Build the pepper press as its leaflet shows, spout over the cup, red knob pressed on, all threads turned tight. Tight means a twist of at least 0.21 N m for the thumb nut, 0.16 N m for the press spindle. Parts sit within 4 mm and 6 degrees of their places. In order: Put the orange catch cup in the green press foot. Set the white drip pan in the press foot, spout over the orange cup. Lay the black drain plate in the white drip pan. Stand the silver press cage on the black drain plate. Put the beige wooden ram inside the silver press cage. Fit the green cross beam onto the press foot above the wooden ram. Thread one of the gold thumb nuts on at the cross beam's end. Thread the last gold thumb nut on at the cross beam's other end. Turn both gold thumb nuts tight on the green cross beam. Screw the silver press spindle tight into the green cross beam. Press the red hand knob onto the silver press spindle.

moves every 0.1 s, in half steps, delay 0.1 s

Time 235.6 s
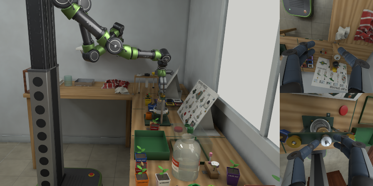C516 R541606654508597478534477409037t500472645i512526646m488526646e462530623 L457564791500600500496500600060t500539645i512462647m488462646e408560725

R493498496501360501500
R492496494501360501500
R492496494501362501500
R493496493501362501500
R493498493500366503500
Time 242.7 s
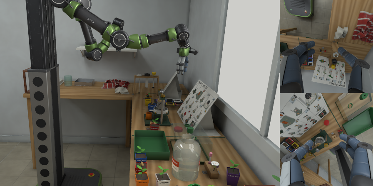C516 R568565616500600500451500413069t500456645i512542647m488542647e473521600 L457555792500600500495500600060t500539645i512462647m488462646e413558730

R497522497e504516499 L497522500e504522502
R496532498e504530499 L497532500e506534503
R497542500e504538499 L499542499e504544502
R497552500e503546500 L499552499e501550499
R497562500e503550500 L497562497e499556496
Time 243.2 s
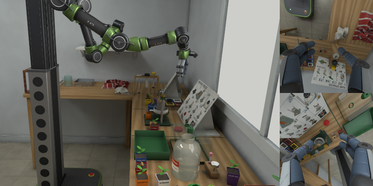C516 R568571616500600500451500413069t500456645i512542647m488542647e473528600 L457561792500600500495500600060t500539645i512462647m488462646e413565730

R497564497e503552500 L497566497e496558496
R496560498e503552500 L496562498e499558499
R497556497e504552499 L497556500500500500500e501556501
R496554498e504550499 L497552500e503556503
R497554500e504550499 L499554499e504554502
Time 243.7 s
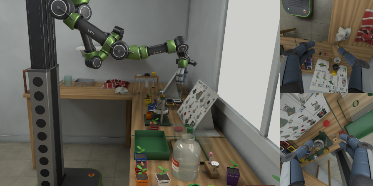C516 R568585616500600500451500413069t500456645i512542647m488542647e473539600 L457575792500600500495500600060t500539645i512462647m488462646e412577729

R497552500e504550499 L499552499e504554502
R497554500e503550500 L497554497e503554500
R497552497e504550499 L497552497e503554500
R497554497e504550499 L497554497e501554501
R497554497e504550499 L499554499e501554501
